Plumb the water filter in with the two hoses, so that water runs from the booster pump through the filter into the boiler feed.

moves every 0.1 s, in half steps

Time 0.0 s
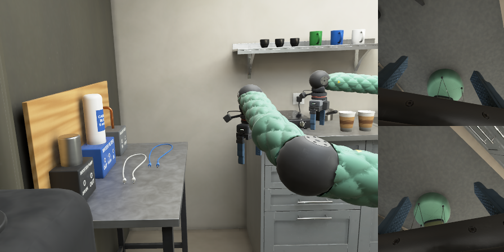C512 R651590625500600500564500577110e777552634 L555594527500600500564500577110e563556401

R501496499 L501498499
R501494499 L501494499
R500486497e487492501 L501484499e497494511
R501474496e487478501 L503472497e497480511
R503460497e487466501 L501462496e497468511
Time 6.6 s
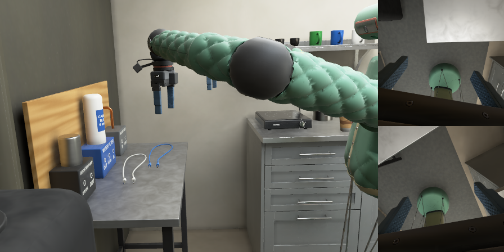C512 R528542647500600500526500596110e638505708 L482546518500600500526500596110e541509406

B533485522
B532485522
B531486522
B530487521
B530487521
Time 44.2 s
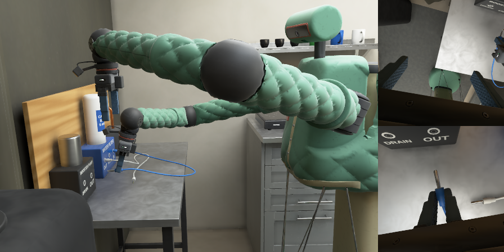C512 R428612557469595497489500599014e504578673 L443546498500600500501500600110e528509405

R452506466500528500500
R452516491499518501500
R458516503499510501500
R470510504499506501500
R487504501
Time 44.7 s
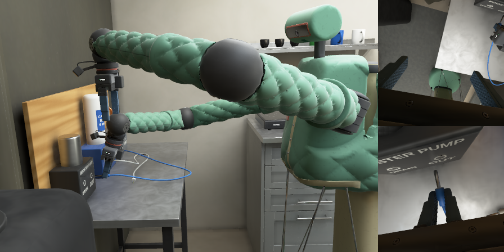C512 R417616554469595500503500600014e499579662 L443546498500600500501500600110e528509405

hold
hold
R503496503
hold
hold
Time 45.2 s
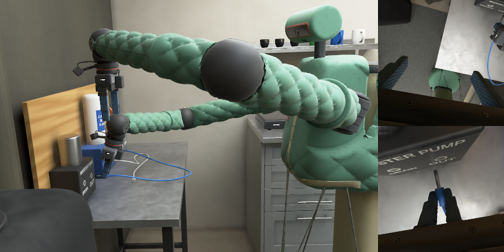C512 R417616554469595500502500600014e499579662 L443546498500600500501500600110e528509405

R503496506
hold
hold
hold
R496498507
R491498511
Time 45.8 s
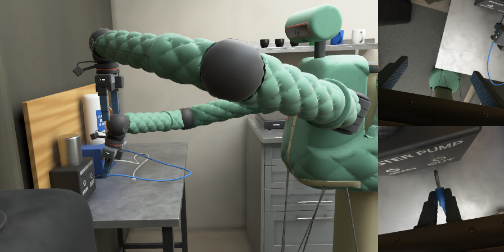C512 R416616555469595500502500600014e500579662 L443546498500600500501500600110e528509405

R489498514
R489498514
R490498510
R489498506
R487496501
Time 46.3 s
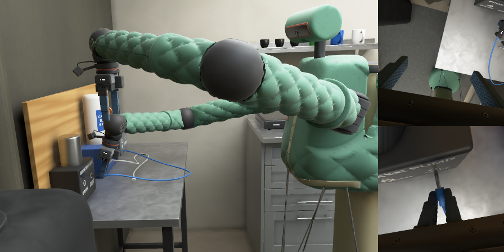C512 R413616557469595500502500600014e500579662 L443546498500600500501500600110e528509405

R486496503
R484496501
R486498503
R484498501
R480498503501500501500e490496476
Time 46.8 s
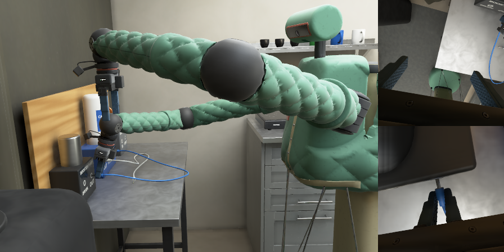C512 R409616557469595500502501600014e499579660 L443546498500600500501500600110e528509405

R480498503e489494474
R479498504e490498476
R475498503e493500479
R477498503e493500479
hold
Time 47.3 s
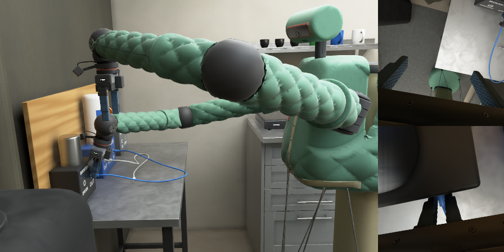C512 R405616558470595501502499600014e497577658 L443546498500600500501500600110e528509406

hold
R491498503
R494498503499500504500
R500498503
R503498503
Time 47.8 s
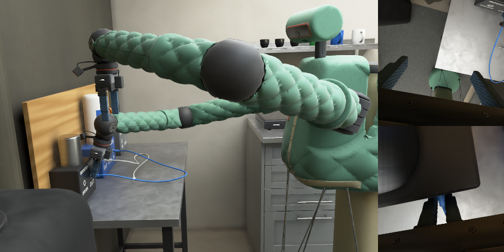C512 R405616558470595501502500600014e498577658 L443547498500600500501500600110e528509406

R506498503
R507498501
hold
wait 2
R504496501
hold
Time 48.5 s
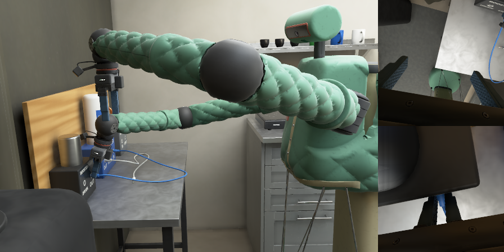C512 R405616558469595501502500600014e498577659 L443546498500600500501500600110e528509405

hold
hold
R503496503
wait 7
R503496503500500500520
hold
hold
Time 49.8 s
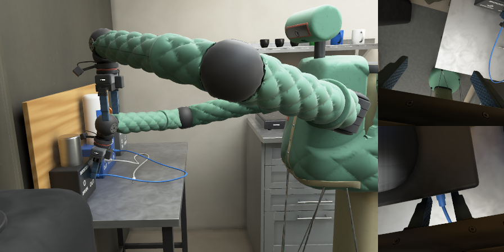C512 R406616558469595501502500600034e498577659 L443546498500600500501500600110e528509405

hold
R503496500
R508482500
R516466502
R525456509500486500500
R534456517500470500500
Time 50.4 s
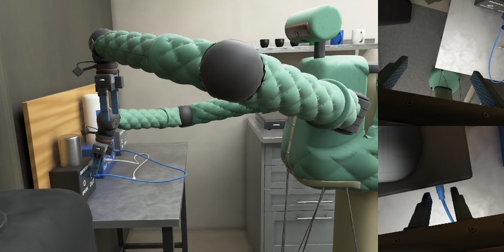C512 R408611558469595500498500600034e498575661 L443546498500600500501500600110e528509405

R532472524500458500500
R528492528499452499500
R528504528499450499500e518504541
R528506528500450500500
R528504528500450500500
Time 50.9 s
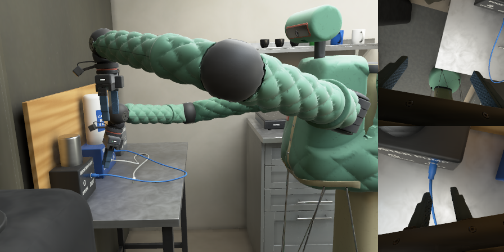C512 R416608565472595487456500590034e504574675 L443546498500600500501500600110e528509405

R531504528499448499500
R529504530499448499500
R529506530500450500500
R529506530500450500500
R531506531500450500500
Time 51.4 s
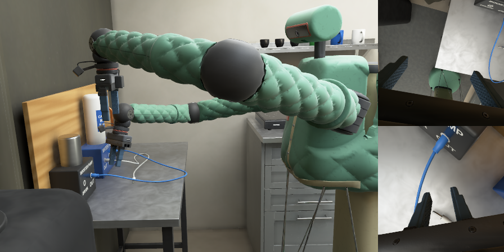C512 R423611572481595475419500559034e510576686 L443546498500600500501500600110e528509405

R531506531499450499500
R531504531499450499500e511502517
R531506531500448500500
R532510533500448500500
R536524540500452500500
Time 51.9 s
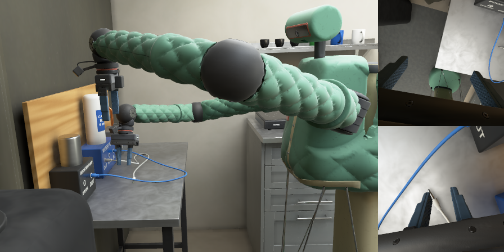C512 R432613581495595469401500515034e515577694 L443546498500600500501500600110e528509405

R539536546500458500500
R535540538500468500500
R525532528500482500500
R514518514501492499500
R506506506
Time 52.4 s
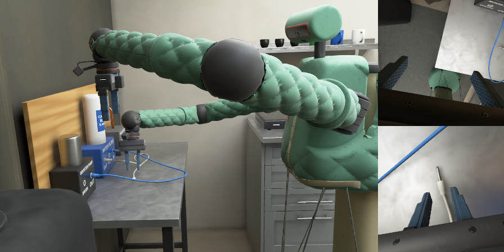C512 R439622589503595469400500491034e521581700 L443546498500600500501500600110e528509405

R501498501500500500500
R501496501
hold
hold
R503496500
R503496497
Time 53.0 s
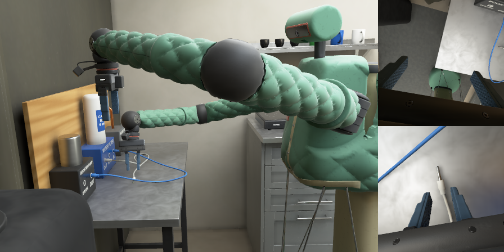C512 R439622589503595469400500491034e521581700 L443546498500600500501500600110e528509405

hold
hold
hold
R500512500
R500526500500498500500
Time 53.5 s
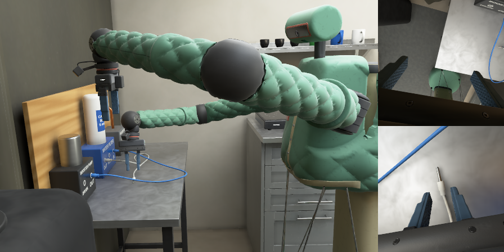C512 R439623589503595469400500491034e521581700 L443546498500600500501500600110e528509405

R501534496
R501534493e493514484
R503530492
R503522494
R503514494
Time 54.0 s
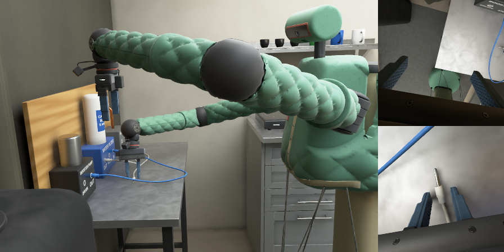C512 R438632587504595469401501490034e521584698 L443546498500600500501500600110e528509405

R503506497500500503466
hold
R501498501500500500500
hold
hold
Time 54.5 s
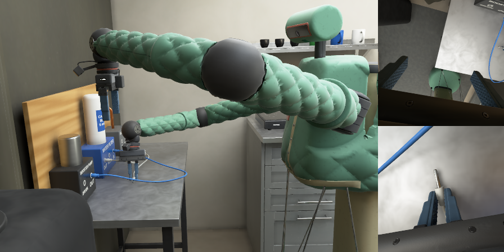C512 R439633587503595469401500490014e521585698 L443546498500600500501500600110e528509405

hold
R503496500
R503480500
R501458501
R501434507500502500500
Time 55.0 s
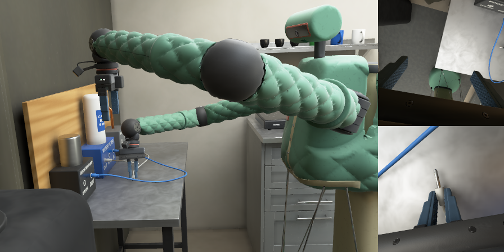C512 R438629587503595469401500490014e521583698 L443546498500600500501500600110e528509405

R503424517500508500500
R500436548500522500500
R494458579500536500500e529476544
R492476600500544500500
R494486607500548500500
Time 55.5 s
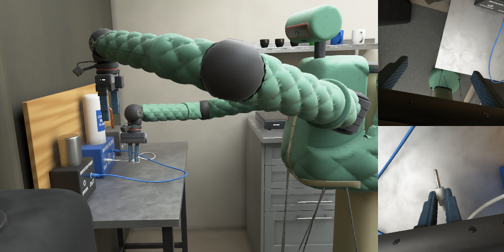C512 R437616602495595470401500514014e528576709 L443546498500600500501500600110e528509405

R494492605501546499500
R492490606501548499500
R492490603501548501500
R494490605501548501500e545488540
R495490606501548499500e539484534
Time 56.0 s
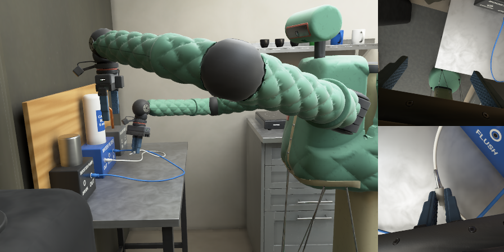C512 R435614630483595475417500556014e543573723 L443546498500600500501500600110e528509405

R494488605501548499500
R494490607503548500500
R495490603503546500500
R495488603501548499500
R496488607501548499500e527488519
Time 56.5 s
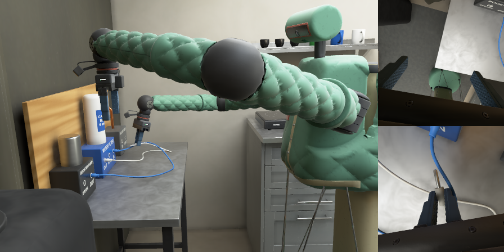C512 R433612659475596485449500586014e555569732 L443546498500600500501500600110e528509405

R496490607501548499500e525486517
R496490605501548501500
R489494598501546501500
R482500585501540499500
R469510551501530499500
